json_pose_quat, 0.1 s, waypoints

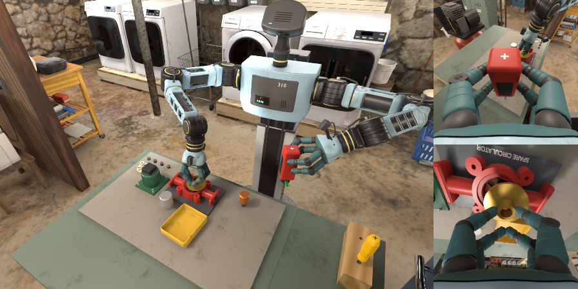R 553 -154 102, 24 4 -97, -14 99 1, 23, tips 19 -19 131, 19 21 131, -19 6 126, -19 -7 126. L 515 171 297, 38 -81 -44, -91 -42 -1, 35, tips 19 24 130, 19 -27 131, -19 -26 131, -19 24 131. Base. Camera 1096 223 766, -71 -36 -60, -44 90 -2
{"right": {"position": [0.553, -0.154, 0.102], "rotation": [0.123, -0.069, 0.990, 0.011], "gripper": 0.023, "thumb": [0.019, -0.019, 0.131], "index": [0.019, 0.021, 0.131], "middle": [-0.019, 0.006, 0.126], "ring": [-0.019, -0.007, 0.126]}, "left": {"position": [0.515, 0.171, 0.297], "rotation": [0.283, 0.714, -0.460, 0.446], "gripper": 0.035, "thumb": [0.019, 0.024, 0.130], "index": [0.019, -0.027, 0.131], "middle": [-0.019, -0.026, 0.131], "ring": [-0.019, 0.024, 0.131]}, "base": [0.000, 0.000, 0.000]}

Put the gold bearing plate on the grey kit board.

{"right": {"position": [0.573, -0.053, 0.106], "rotation": [0.121, -0.068, 0.990, 0.007], "gripper": 0.009, "thumb": [0.019, -0.005, 0.126], "index": [0.019, 0.001, 0.123], "middle": [-0.019, 0.001, 0.123], "ring": [-0.019, -0.001, 0.123]}, "left": {"position": [0.516, 0.172, 0.297], "rotation": [0.282, 0.716, -0.457, 0.446], "gripper": 0.020, "thumb": [0.019, -0.006, 0.115], "index": [0.018, 0.020, 0.103], "middle": [-0.020, 0.020, 0.103], "ring": [-0.020, -0.020, 0.104]}}
